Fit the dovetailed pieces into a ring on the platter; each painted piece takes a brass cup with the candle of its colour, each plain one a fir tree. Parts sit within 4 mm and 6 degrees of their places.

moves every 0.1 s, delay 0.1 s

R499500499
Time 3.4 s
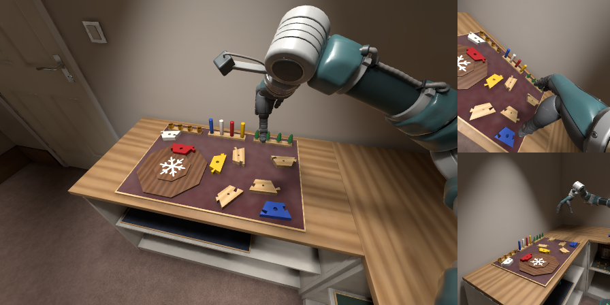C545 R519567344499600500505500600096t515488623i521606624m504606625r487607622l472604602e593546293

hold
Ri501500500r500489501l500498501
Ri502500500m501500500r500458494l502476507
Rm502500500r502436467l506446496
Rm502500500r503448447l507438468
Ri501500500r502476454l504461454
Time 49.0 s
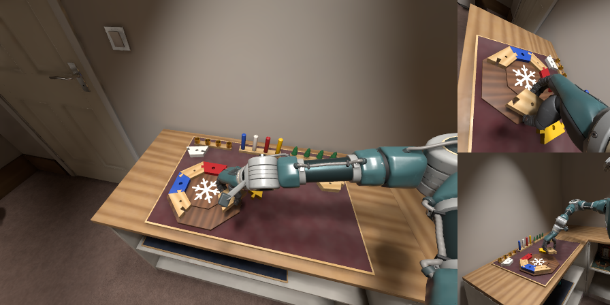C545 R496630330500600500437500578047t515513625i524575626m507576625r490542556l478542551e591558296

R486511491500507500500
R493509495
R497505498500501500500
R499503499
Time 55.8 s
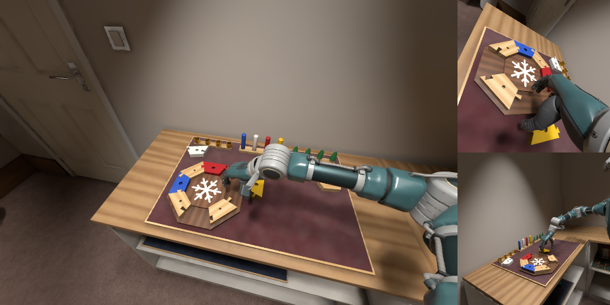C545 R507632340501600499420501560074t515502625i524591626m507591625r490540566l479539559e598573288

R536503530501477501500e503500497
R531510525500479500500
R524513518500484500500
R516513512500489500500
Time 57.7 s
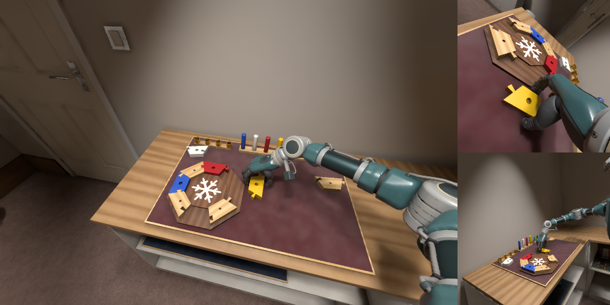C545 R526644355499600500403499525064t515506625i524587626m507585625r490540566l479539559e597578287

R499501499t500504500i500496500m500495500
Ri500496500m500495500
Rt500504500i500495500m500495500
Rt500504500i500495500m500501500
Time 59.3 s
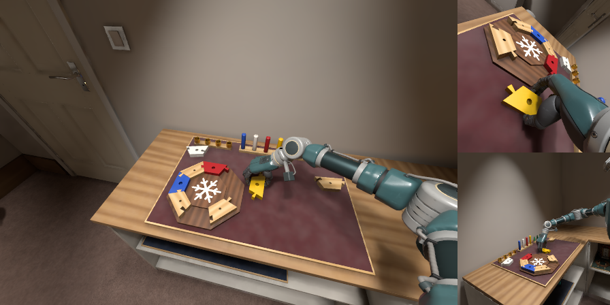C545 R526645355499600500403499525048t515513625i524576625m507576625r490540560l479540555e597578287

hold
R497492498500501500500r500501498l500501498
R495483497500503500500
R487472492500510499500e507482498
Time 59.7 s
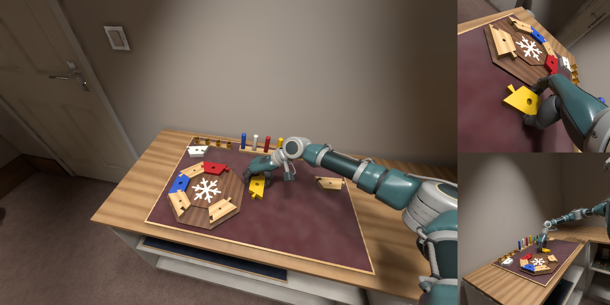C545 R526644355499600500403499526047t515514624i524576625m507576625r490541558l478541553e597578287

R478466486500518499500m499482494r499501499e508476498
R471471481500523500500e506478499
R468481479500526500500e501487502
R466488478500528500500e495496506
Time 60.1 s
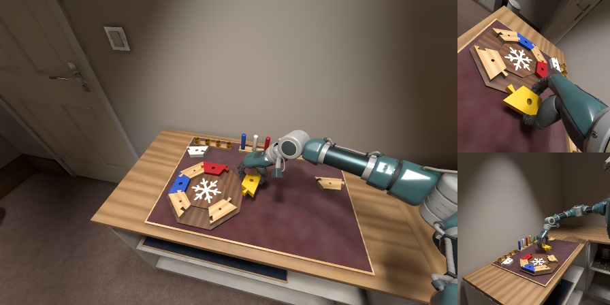C545 R518632350500600500411500546047t515514624i524576625m507576625r490542556l478542551e600570287

R465493478500529500500e489505510
R464497478500529500500e481513515
R461499476500532500500e472517521
R457499475501535501500e459520527
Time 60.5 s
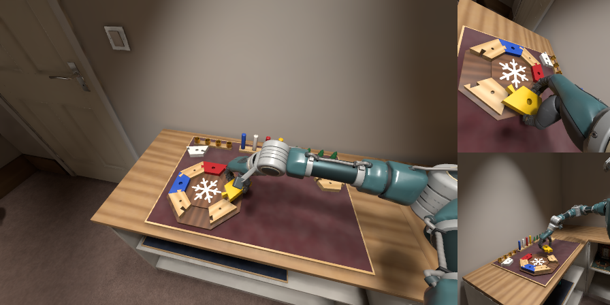C545 R504629341500600499437501577047t515514624i523576625m507576625r490542556l478542551e596571291

R456499474501537501500e446519531
R457500473500536500500
R460503475500533500500
R465506478500529499500
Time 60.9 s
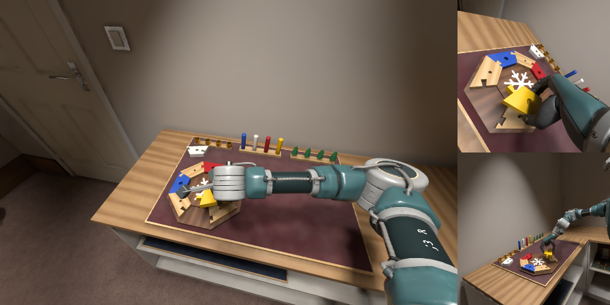C545 R488629331499600500476500597047t515514624i523576625m507576625r490542556l478542551e575579303

R474510483500522499500
R481513487500516500500
R490512492500509500500
R495509496500504499500
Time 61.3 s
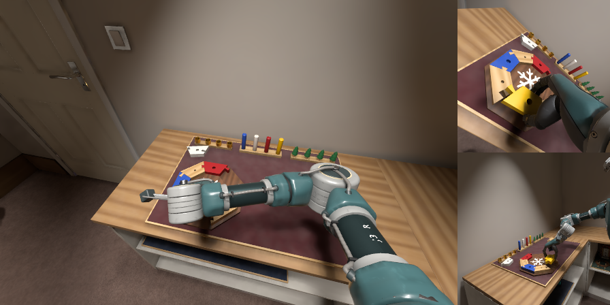C545 R475633323499600500516500599047t515514624i523576625m507576625r490542556l478542551e555588307

R498505499
R499503499500500500500
hold
hold
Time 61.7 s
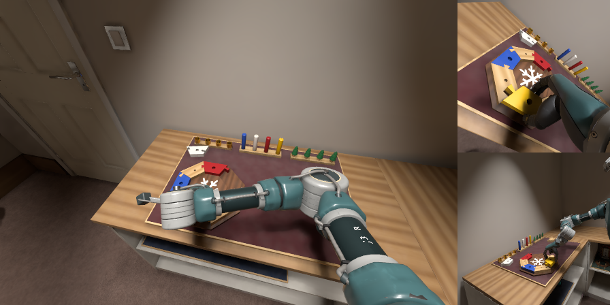C545 R474635322500600500520500598047t515514624i523576625m507576625r490542556l478542551e552590306

hold
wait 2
R499502499
R499505499499500501500
R499506499
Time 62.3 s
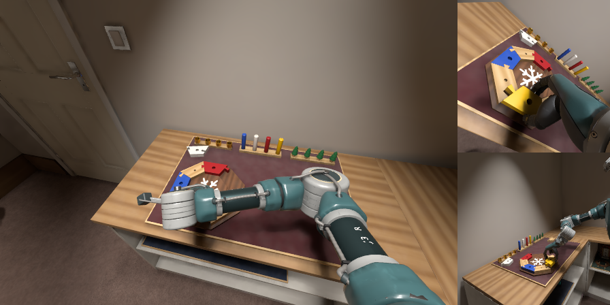C545 R474636322500600500520500598047t515514624i523576625m507576625r490542556l478542551e552590306

R500504500e501499500
R499503499
R499501498
R499501497
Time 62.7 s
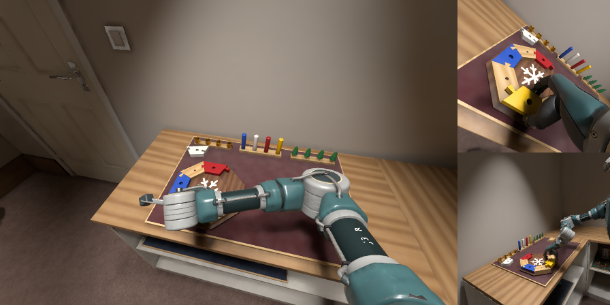C545 R474638322499600499520501598047t515514624i523576625m507576625r490542556l478542551e553590306

R499500497
R499500498
R499500500
hold
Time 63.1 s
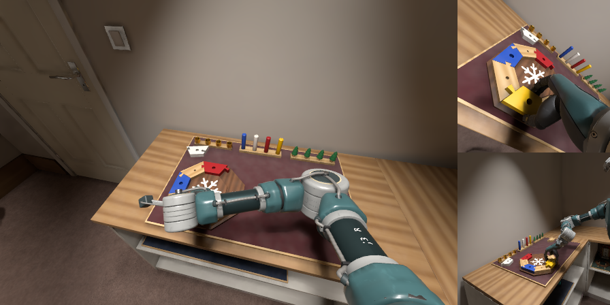C545 R474638321499600499520501598047t515514624i523576625m507576625r490542556l478542551e553591306

hold
hold
R499501499
R499503500
R499504500
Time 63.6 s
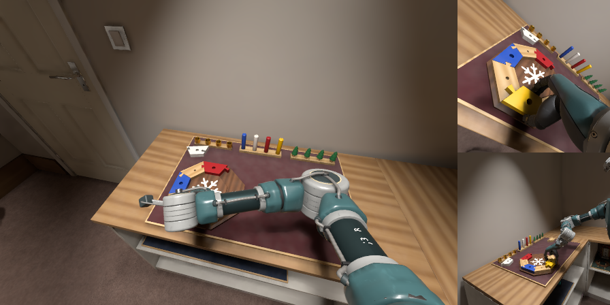C545 R474639322499600499520501598047t515514624i523576625m507576625r490542556l478542551e553591306

R499504499
R499504499
R499504499
R499504499
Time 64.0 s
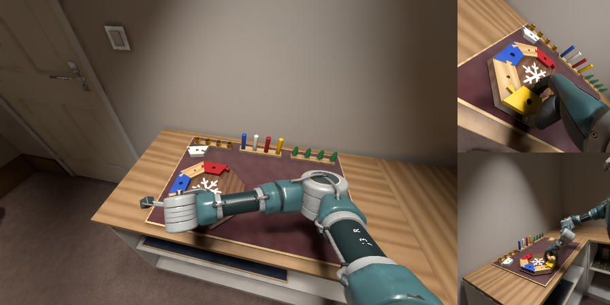C545 R474640322499600499520501598047t515514624i523576625m507576625r490542556l478542551e553592305

R499504499
R499503499
hold
hold
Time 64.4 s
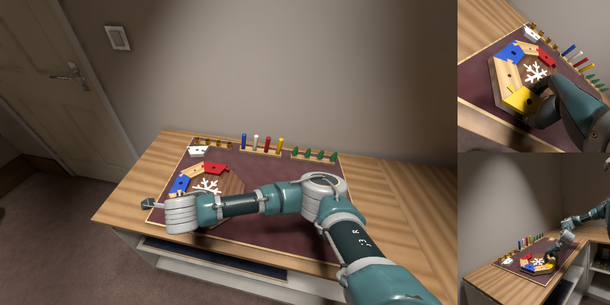C545 R474642322499600499520501598047t515514624i523576625m507576625r490542556l478542551e553592305

Rt501519498i500491499m499491498
R500499499t499500500i500499500m500499500
Rt500499500i500501500m500501500
Rt500499500i500502500m500502500
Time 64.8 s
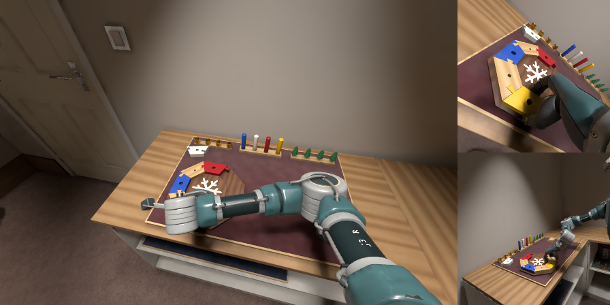C545 R474642322499600499520501598050t515511625i524577626m506577625r490542556l478542551e553592305

Rt500499500i500503500m500502500
R499498499t500498500i500503500m500503500
R500492499t500494500i500508500m500508500r500500503l501498502
R502485500t500491500i500512500m500513500r500499504l501498503
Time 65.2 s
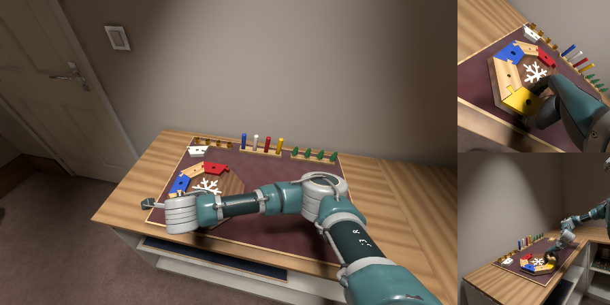C545 R474641322499600499520501598055t515510625i524580626m506580625r490542556l478542551e553592305

R512480503i500510500m500510500r500498508l500498506e512487503
R524479506t500496500e525484501
R540484510500499499500l500500502e542485495
R553493513r500500502l501500502e556487487
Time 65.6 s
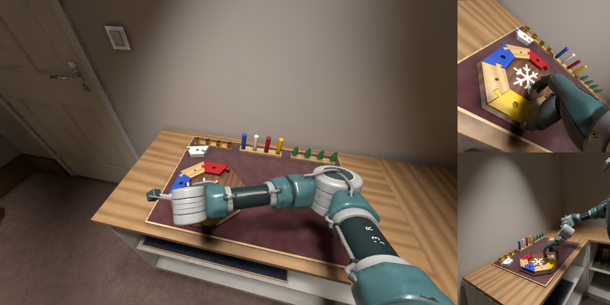C545 R481634324499600499520501598074t515501625i524591626m507591625r490540564l478539557e558588306

R560498515500499500500t500501500r500500502e563487479
R562499515500499500500e564487472
R562499515500498500500l500500502e560485467
R561499515l500500501e555482464
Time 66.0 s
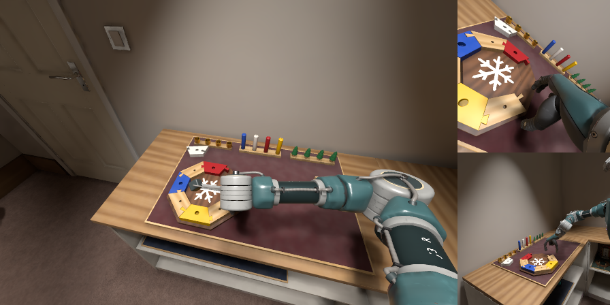C545 R506633330499600499518501598074t515502625i524591626m507591625r490540566l479539559e582582298

R561499515500499499500
R562499515501499499500
R562499515501499500500
R562500515500499500500
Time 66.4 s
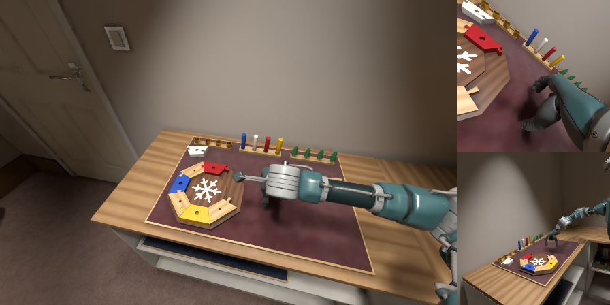C545 R533632337499600500516500599074t515502625i524591626m507591625r490540566l478539559e603576282

R562500516500499500500e527484461
R561499516500499500500e522485464
R561498515500499500500e517487468
R562499515500499499500e514489471
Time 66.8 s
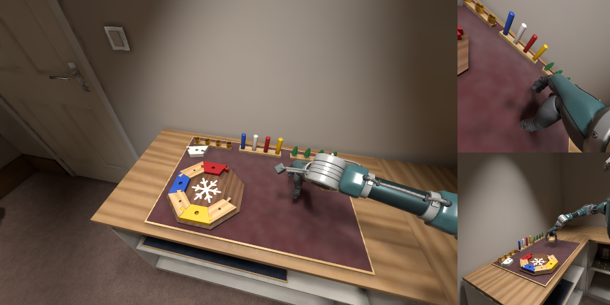C545 R556632344499600500514500599074t515502625i524591626m507591625r490540566l478539559e615569265

R561499515501499499500
R559500515501498500500
R552503513
R544507511
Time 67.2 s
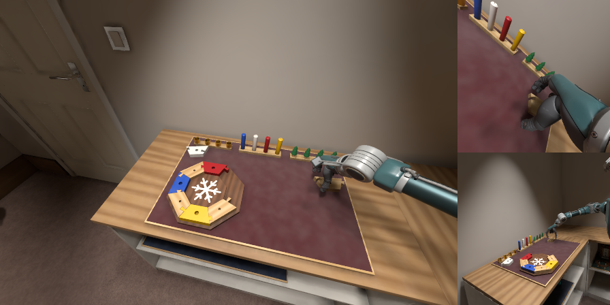C545 R581632351499600500512500599074t515502625i524591626m507591625r490540566l478539559e620566255

R531510507
R520512504500500499500
R510510501
R503507500
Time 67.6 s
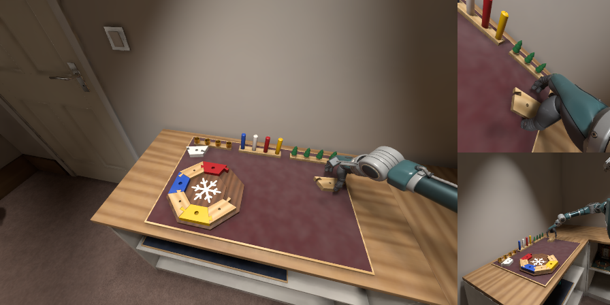C545 R597637354499600500512500599074t515502625i524591626m507591625r490540566l478539559e620567253

hold
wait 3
R499500499
hold
hold
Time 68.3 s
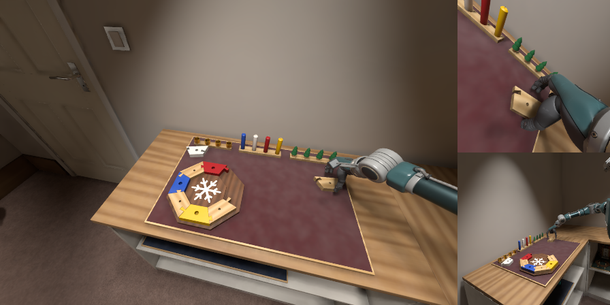C545 R597639355500600500512500599074t515502625i524591626m507591625r490540566l478539559e620567253

hold
R498504500t500503500i500496500m500495500
R498509500
R498512499t500503500i500496500m500495500
R499512499t500503500i500496500m500495500
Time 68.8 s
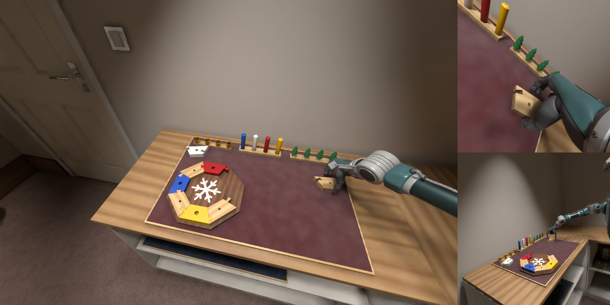C545 R597641355500600500512500599068t515504625i524588626m507587625r490540566l478539559e620568254

R499509499t500503500i500496500m500495500
R499506499t500503500i500496500m500495500
Rt500503500i500495500m500495500
R499500499t500504500i500495500m500495500
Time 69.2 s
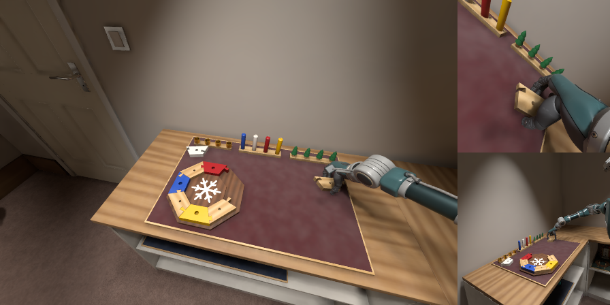C545 R597645355499600500512500599060t515507625i524584626m506581626r490540566l478539559e619569255

Ri500495500m500499500
Rt500504500i500495500m500501500
Rt500504500i500495500
Rt500504500i500498500
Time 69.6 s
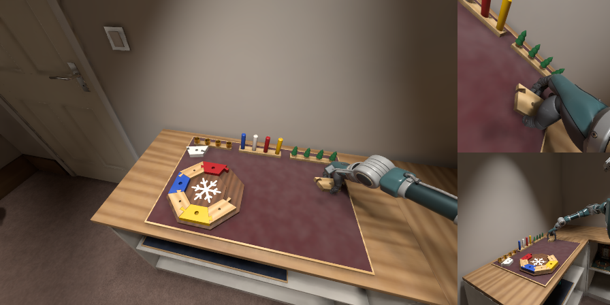C545 R597645355500600500512500599053t515511625i524578626m506580626r490540566l478539559e619569255

Rt501511499i499494499m500493499r500500499l500500499
Rt502524496i499488498m499487497r500500497l501500497
Rt503534492i498482496m499483495
Rr500500497
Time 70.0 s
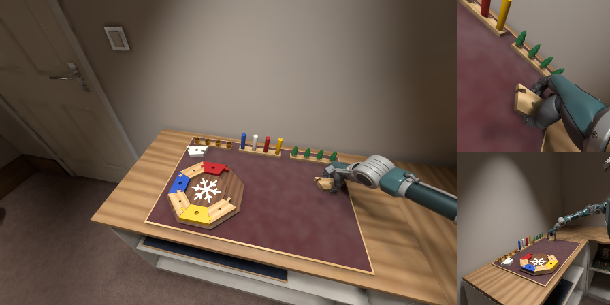C545 R597645355500600500512500599049t515513624i524577625m506577625r490540564l479539558e619569255

R499498499t503535491i498479496m500482495r500500497l501501498
R497492499l501501498
R493484500500501500500r500500497l500500498
R482473501500504500500i498480495r500500497l500500498e500492503
R469466501500507500500
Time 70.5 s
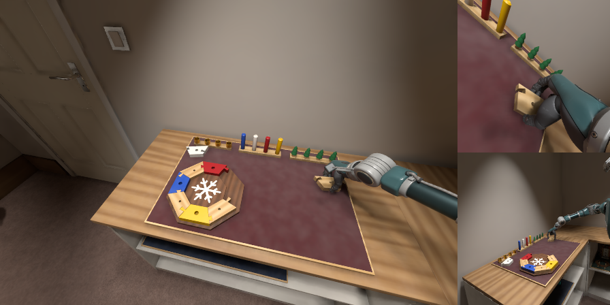C545 R596643355499600500512500599048t515514625i524576626m507576625r490540561l479540555e619569255

R455468502500511500500r500501497l500501498
R444477503500514500500
R438487504500516500500
R437494504500516499500m499484495r500501499l500501499e476506545
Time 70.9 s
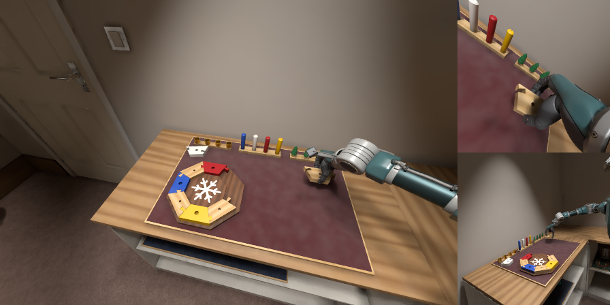C545 R579630356499600500527500596048t515513625i524576625m507576625r490540558l478541552e617567262

R437498504500516500500
R437499504500516500500
R438500503500516500500r500501499
R438499503500516500500e452510546
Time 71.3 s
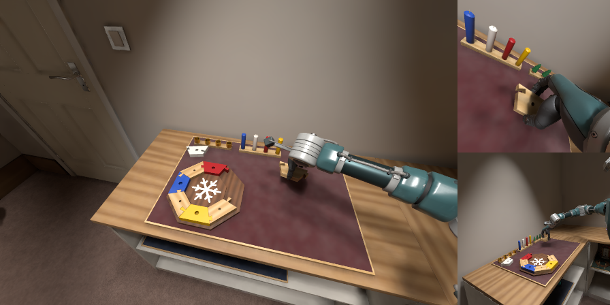C545 R553629357499600500549501587048t515513625i523576625m506576625r490541557l478541551e605571281

R438499503500516500500e448508543
R438500504500516500500r499501499l500500499e443509539
R438500503500516500500e439510534
R440500503500515500500e438509528
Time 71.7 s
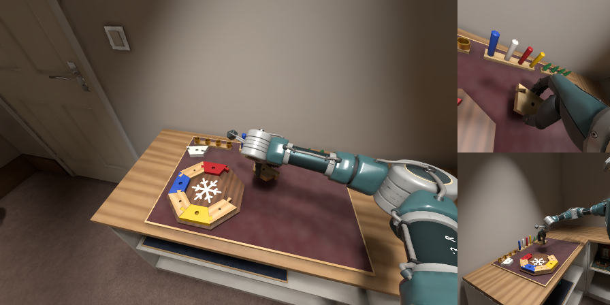C545 R531629359499600500565501576048t515513625i523576625m506576625r490542556l478542551e583575299

R446503502500514500500e441509521
R454507502500512500500e449503515
R466511501500508500500e462497510
R477512501501505500500e473498506
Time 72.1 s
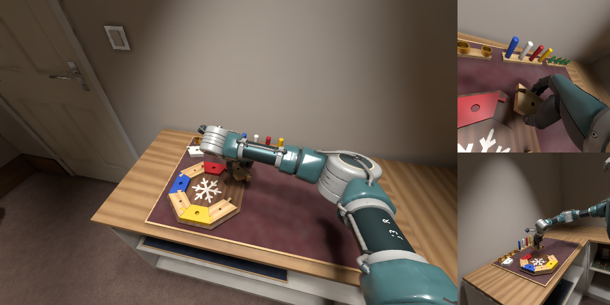C545 R505631360499600500581501558047t515513625i523576625m506576625r490543556l478542551e560578308

R488510500501503500500
R495507500
R498504499
hold
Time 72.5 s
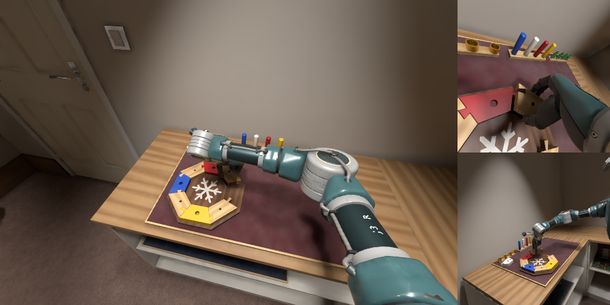C545 R499635361499600500584501554047t515513625i523576625m506576625r490543556l478542551e552578310

R499500499500500500500
hold
Rt502536490r500501500
hold
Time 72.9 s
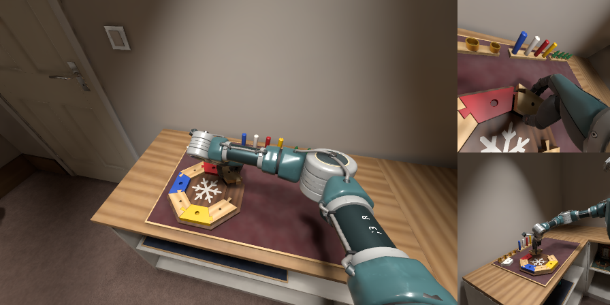C545 R499636361499600500584501554047t515513625i523576625m506576625r490543556l478542551e552579310

hold
R500502499
R500504500499500500500
R499505500
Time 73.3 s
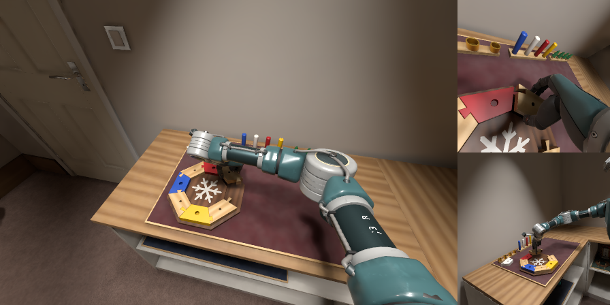C545 R499636361499600500584501554047t514513624i523576625m506576625r490543556l478542550e552579310

R499504499
R500503499
R501501500
R501500501
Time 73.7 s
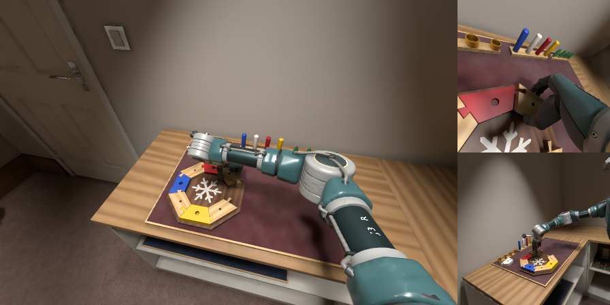C545 R499638361499600499584501554047t514513624i523576625m506576625r490543556l478542550e552580309

hold
hold
R499500499
hold
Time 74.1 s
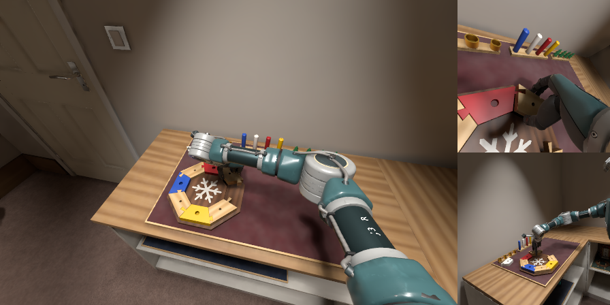C545 R499638361499600499584501554047t513513624i523575625m506576625r490543556l478542550e552580309

hold
hold
R499500499t505536491i499482496
R499502499
R499504500
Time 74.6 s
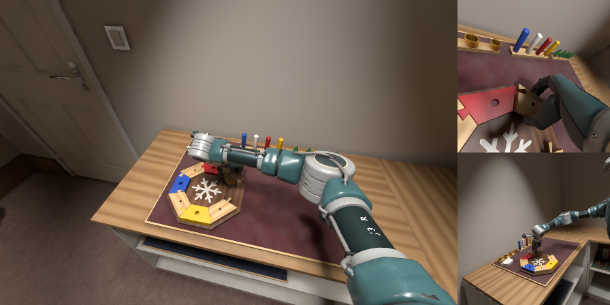C545 R499638361499600499584501554047t513513624i524575625m506576625r490543556l478542550e552580309

R499504500
R499504500
R499504499
R499504499
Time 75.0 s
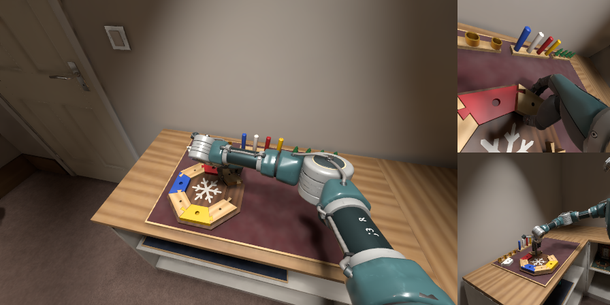C545 R499640361499600499584501554048t514513624i524575625m506576625r490543556l478542550e551581309

R499504499
R499503499
hold
hold
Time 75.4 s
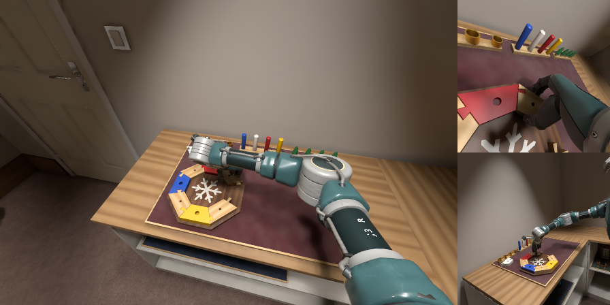C545 R499642361499600499584501554048t514513624i524575625m506576625r490543556l478542550e551582309

hold
Rt502519497i499491498m500492498
Rt499500500i500499500m500499500
Rt500499500i500501500m500501500
Rt500499500i500502500m500502500
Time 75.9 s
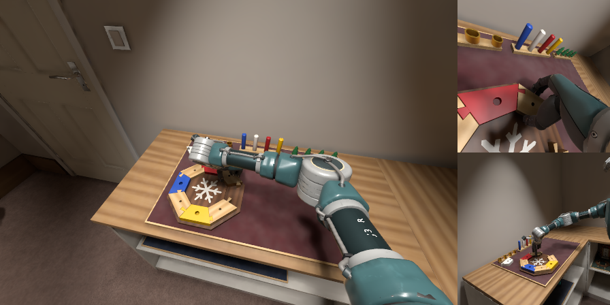C545 R499642361499600499584501554049t514512624i524576625m507577625r490543556l478542550e551582309

Rt500499500i500502500m500502500
R499497499t500498500i500503500m500503500
R500492499t501494500i500508500m500508500r500498504l501499503
R500485499t501491500i500513500m500513500r500499503l500499503
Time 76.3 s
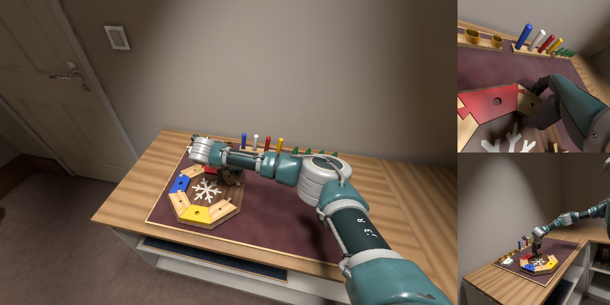C545 R499642361499600499584501554054t514510624i524579625m507579625r490543556l478542550e551582309

R499479499t501493500m500510500r500498507l501498506
R499476499i499506500r500500504l500499503
R499483499r500500504
R499492499t500501500r500500502l500500502
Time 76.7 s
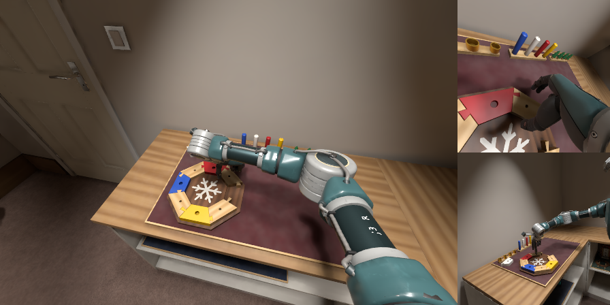C545 R499634361499600499584501554074t515502624i524591626m507591625r490541562l478539556e552579310

Rt500501500r500500502
Rr500500502
Rr500500502l501500502
Rr500499501
Rr500499501
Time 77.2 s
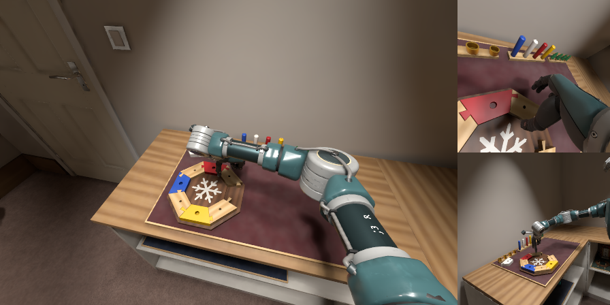C545 R499632361499600499584501554074t515502624i523591626m507591625r490541565l478539558e552578310

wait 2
B500503500
B502511500
B504524500
B506538500
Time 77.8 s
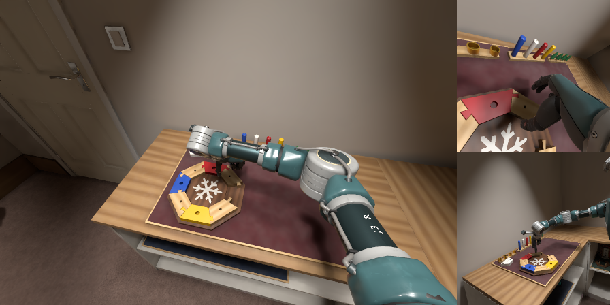C545 R498632361499600499584502554074t515502624i523591626m507591625r490541566l479539559e551578310

B507549501
B509556501
B510560500
B510561500
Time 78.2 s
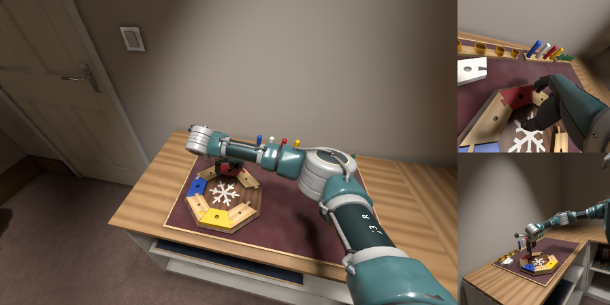C545 R498632361499600499584501554074t515502624i523591626m507591625r490541566l479539559e548578311

B509560500
B508556500
B508549500
B506539500
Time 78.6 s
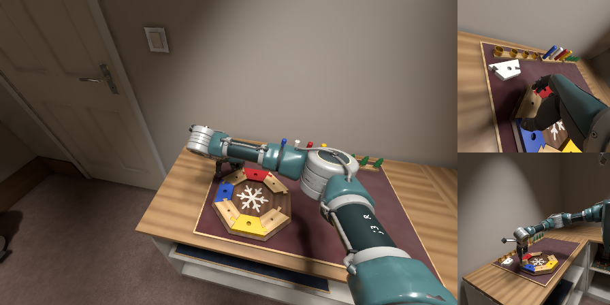C545 R499632361499600499584501554074t515502624i523591626m507591625r490541566l479539559e549578310

B504527500
B502514500
hold
hold
